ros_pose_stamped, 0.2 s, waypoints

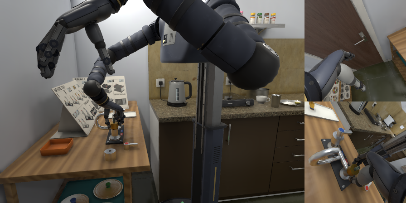R 369 -112 84, 0 0 -100, -92 -38 0, 41, tips 15 19 124, 24 74 126, 6 74 125, -10 40 65, -21 39 59. L 494 360 376, 0 0 -100, -100 0 0, 96, tips 15 12 123, 21 -106 124, 4 -106 125, -13 -107 122, -28 -104 102. Base. Camera 491 762 392, -34 -91 -22, -94 35 -1
right_pose: {position: {x: 0.3689, y: -0.1118, z: 0.0844}, orientation: {x: 0.832, y: -0.555, z: 0.000, w: 0.002}}
right_gripper: {position: 0.0405}
right_thumb: {thumb_x: 0.0150, thumb_y: 0.0188, thumb_z: 0.1244}
right_index: {index_x: 0.0242, index_y: 0.0742, index_z: 0.1255}
right_middle: {middle_x: 0.0057, middle_y: 0.0743, middle_z: 0.1254}
right_ring: {ring_x: -0.0097, ring_y: 0.0401, ring_z: 0.0653}
right_little: {little_x: -0.0210, little_y: 0.0392, little_z: 0.0591}
left_pose: {position: {x: 0.4942, y: 0.3601, z: 0.3759}, orientation: {x: 0.708, y: -0.707, z: 0.000, w: 0.001}}
left_gripper: {position: 0.0960}
left_thumb: {thumb_x: 0.0150, thumb_y: 0.0120, thumb_z: 0.1231}
left_index: {index_x: 0.0211, index_y: -0.1056, index_z: 0.1242}
left_middle: {middle_x: 0.0040, middle_y: -0.1062, middle_z: 0.1253}
left_ring: {ring_x: -0.0126, ring_y: -0.1069, ring_z: 0.1215}
left_little: {little_x: -0.0282, little_y: -0.1044, little_z: 0.1022}
base: {forward: 0.0000, left: 0.0000, turn_left: 0.000}

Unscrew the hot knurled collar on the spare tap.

right_pose: {position: {x: 0.3695, y: -0.1136, z: 0.0834}, orientation: {x: 0.516, y: -0.856, z: 0.001, w: -0.001}}
right_gripper: {position: 0.0414}
right_thumb: {thumb_x: 0.0148, thumb_y: 0.0189, thumb_z: 0.1244}
right_index: {index_x: 0.0241, index_y: 0.0737, index_z: 0.1255}
right_middle: {middle_x: 0.0057, middle_y: 0.0744, middle_z: 0.1253}
right_ring: {ring_x: -0.0097, ring_y: 0.0396, ring_z: 0.0653}
right_little: {little_x: -0.0215, little_y: 0.0389, little_z: 0.0585}
left_pose: {position: {x: 0.4933, y: 0.3600, z: 0.3765}, orientation: {x: 0.708, y: -0.707, z: 0.000, w: 0.000}}
base: {forward: 0.0004, left: 0.0000, turn_left: 0.001}
